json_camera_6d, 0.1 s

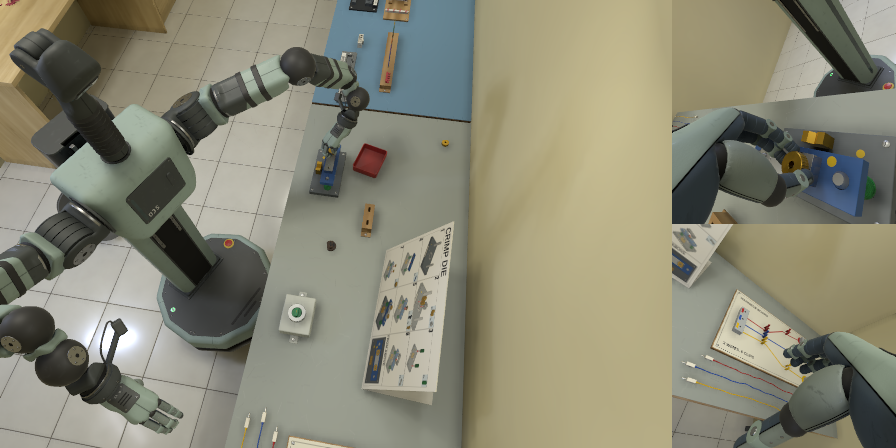R -334 332 794, 1 45 89, 83 49 -26, 81, tips 13 -10 103, 18 89 104, 3 90 105, -11 90 102. L -13 -244 1404, 0 44 90, 72 -62 31, 17, tips 16 -24 104, 20 -54 105, 5 -54 104, -8 -36 47. Base. Camera 1241, -1 -45 -89
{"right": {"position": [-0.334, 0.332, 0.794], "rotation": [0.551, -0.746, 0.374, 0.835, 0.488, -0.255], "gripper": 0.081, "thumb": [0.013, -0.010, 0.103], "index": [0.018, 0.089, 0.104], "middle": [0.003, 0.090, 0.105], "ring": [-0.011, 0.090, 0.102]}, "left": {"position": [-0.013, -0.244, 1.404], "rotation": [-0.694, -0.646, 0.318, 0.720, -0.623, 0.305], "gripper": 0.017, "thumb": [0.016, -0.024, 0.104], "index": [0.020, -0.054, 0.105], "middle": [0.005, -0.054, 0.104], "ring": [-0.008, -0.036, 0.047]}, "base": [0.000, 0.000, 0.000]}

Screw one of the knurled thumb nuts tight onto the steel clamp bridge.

{"right": {"position": [-0.334, 0.332, 0.794], "rotation": [0.551, -0.747, 0.372, 0.835, 0.488, -0.256], "gripper": 0.081, "thumb": [0.013, -0.010, 0.103], "index": [0.018, 0.089, 0.104], "middle": [0.003, 0.090, 0.105], "ring": [-0.011, 0.090, 0.102]}, "left": {"position": [-0.013, -0.243, 1.403], "rotation": [-0.408, -0.820, 0.400, 0.913, -0.369, 0.176], "gripper": 0.002, "thumb": [0.010, -0.044, 0.097], "index": [0.019, -0.045, 0.102], "middle": [0.004, -0.045, 0.101], "ring": [-0.008, -0.036, 0.046]}, "base": [0.000, 0.000, 0.000]}
